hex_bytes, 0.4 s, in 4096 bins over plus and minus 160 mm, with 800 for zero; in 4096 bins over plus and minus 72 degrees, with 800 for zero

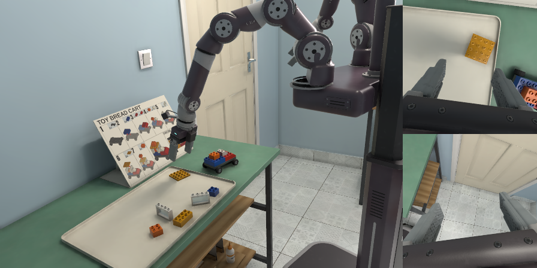R 420 228 1564, -54 73 42, 26 -34 91, 94. L -123 486 1106, -25 95 18, 64 2 77, 76. Base. Camera 611, -3 35 94, 100 9 0

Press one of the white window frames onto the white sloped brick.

8008008008008008000006E946D80E9898454E22FF800800800
